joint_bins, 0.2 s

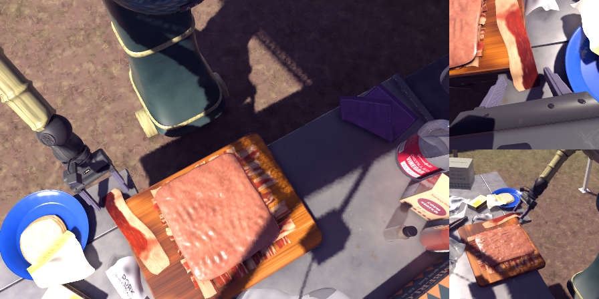R joints 88 81 45 103 -148 3 -117, 473 -364 20, 67 8 -74, 10 -99 -2, 75. Torso joints 741. Camera 757 -184 939, -26 15 -95, 49 87 0

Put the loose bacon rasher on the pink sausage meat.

127 130 127 125 128 128 128 174 128
